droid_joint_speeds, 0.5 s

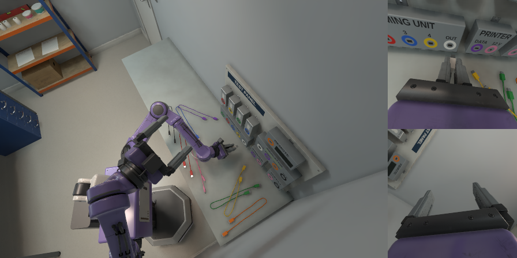R joints 157 1 104 32 89 82 -148, 407 61 785, 71 69 -16, -43 60 68, 94. L joints 125 44 44 113 19 73 86, 635 250 122, 83 24 -50, 28 -96 0, 15. Torso joints 690. Base. Camera 484 -160 1235, -5 46 -89, 99 -11 -12

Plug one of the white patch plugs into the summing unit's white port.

[0.00, 0.00, 0.00, 0.00, 0.00, 0.00, 0.00, 0.00, -0.09, -0.10, 0.01, -0.16, 0.02, 0.03, 0.03, 1.00, 0.000, 0.000, 0.000, 0.000]
